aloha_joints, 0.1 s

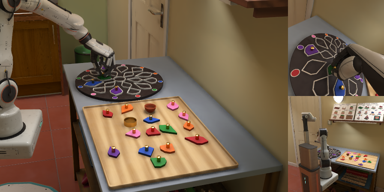R joints -54 8 113 -57 49 68, 459 405 52, 0 1 -100, 100 6 0, 4, tips 22 52 176, 34 78 178, 8 77 178, -15 61 79, -31 60 72. Torso joints 359. Base. Camera 508 -1400 789, 8 90 -43, 100 -8 2
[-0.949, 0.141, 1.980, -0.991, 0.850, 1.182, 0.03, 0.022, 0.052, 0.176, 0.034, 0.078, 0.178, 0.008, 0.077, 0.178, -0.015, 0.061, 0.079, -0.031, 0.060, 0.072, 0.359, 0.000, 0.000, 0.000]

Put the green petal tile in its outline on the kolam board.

[-0.949, 0.148, 1.987, -1.000, 0.837, 1.202, 0.00, 0.022, 0.058, 0.175, 0.033, 0.075, 0.177, 0.008, 0.074, 0.176, -0.015, 0.062, 0.079, -0.030, 0.059, 0.072, 0.360, 0.000, 0.000, 0.000]
